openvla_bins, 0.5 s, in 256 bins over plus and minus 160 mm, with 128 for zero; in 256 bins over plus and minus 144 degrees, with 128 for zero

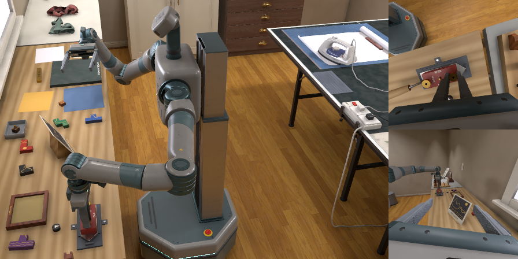R -556 -287 1996, -5 75 -66, -99 4 12, 128. L -383 328 1504, 0 81 59, 8 58 -81, 23. Base. Camera 2016, 1 -81 -58

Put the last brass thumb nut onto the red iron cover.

128 128 128 128 128 128 255 129 128 128 128 93 103 70 128 128 128
